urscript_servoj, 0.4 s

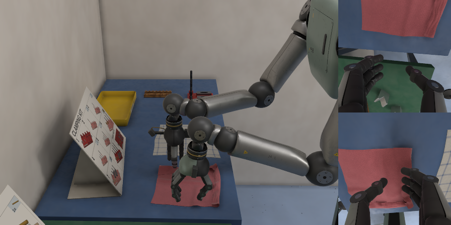R joints 29 -9 -29 67 40 -100 79, 582 -48 915, -1 -2 -100, 0 -100 2, 31, tips 0 -25 145, 23 22 147, 0 23 146, -23 23 147. L joints 8 1 -7 103 3 -103 3, 526 196 946, 13 0 -99, -99 2 -13, 50, tips 0 34 145, 23 -33 146, 0 -33 147, -23 -33 147. Torso joints 904. Base. Camera 518 1167 1699, 6 -90 -43, -100 -6 -2
servoj([0.5078, -0.1508, -0.5014, 1.1706, 0.7068, -1.7407, 1.3749]) # right
rq_move(193) # right
set_thumb([0.000, -0.025, 0.145]) # right
set_index([0.023, 0.022, 0.147]) # right
set_middle([0.000, 0.023, 0.146]) # right
set_ring([-0.023, 0.023, 0.147]) # right
servoj([0.1369, 0.0161, -0.1291, 1.8018, 0.0588, -1.8013, 0.0521]) # left
rq_move(155) # left
set_thumb([0.000, 0.034, 0.145]) # left
set_index([0.023, -0.033, 0.146]) # left
set_middle([0.000, -0.033, 0.147]) # left
set_ring([-0.023, -0.033, 0.147]) # left
set_torso([0.904])
set_base([0.000, 0.000, 0.0000])

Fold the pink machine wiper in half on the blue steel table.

servoj([0.4886, -0.1966, -0.4155, 1.0618, 0.6728, -1.6072, 1.3501]) # right
rq_move(192) # right
set_thumb([0.000, -0.026, 0.145]) # right
set_index([0.023, 0.023, 0.147]) # right
set_middle([0.000, 0.024, 0.146]) # right
rq_move(154) # left
